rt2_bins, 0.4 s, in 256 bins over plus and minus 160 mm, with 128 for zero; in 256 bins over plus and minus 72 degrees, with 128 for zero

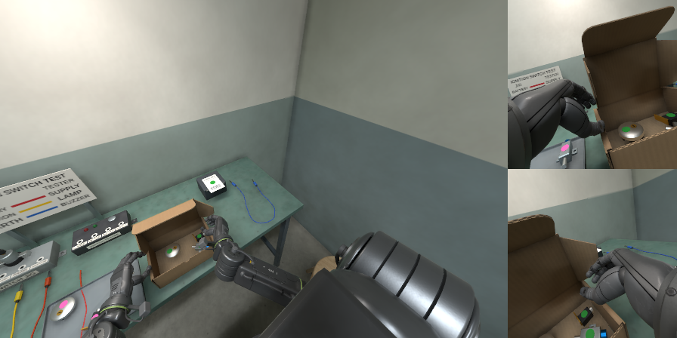R 502 -126 949, 77 40 -49, 51 -85 10, 18, tips 14 24 104, 18 55 105, 3 53 105, -10 55 102, -24 55 92. L 511 83 926, 52 -51 -69, -81 -4 -58, 33, tips 13 -20 103, 17 -65 105, 4 -66 105, -11 -70 102, -23 -71 92. Base. Camera 120 -51 1503, 61 -47 -64, -61 -79 0

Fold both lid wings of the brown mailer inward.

0 125 128 140 137 127 129 188 128 128 128 127 129 128 128 129 128 128 128 128 128 129 128 128 128 128 128 128 128 99 127 140 130 129 119 129 128 125 129 128 128 128 128 128 128 128 128 128
